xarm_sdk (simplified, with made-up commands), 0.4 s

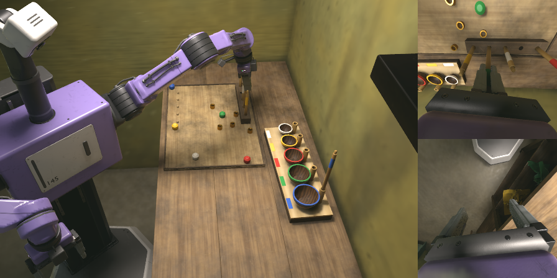R 355 -161 182, 0 0 -100, 0 100 0, 94. L 139 760 150, 15 11 -98, -63 77 -1, 11. Base. Camera 930 -195 1058, -52 49 -70, 68 73 0
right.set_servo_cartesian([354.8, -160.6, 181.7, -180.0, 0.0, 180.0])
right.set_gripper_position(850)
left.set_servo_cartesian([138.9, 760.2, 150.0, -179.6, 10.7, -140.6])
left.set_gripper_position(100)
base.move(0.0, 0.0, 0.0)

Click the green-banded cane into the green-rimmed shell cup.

right.set_servo_cartesian([354.7, -161.1, 181.7, -180.0, 0.0, 180.0])
left.set_servo_cartesian([213.4, 766.5, 208.8, -179.7, 10.8, -140.3])
left.set_gripper_position(0)
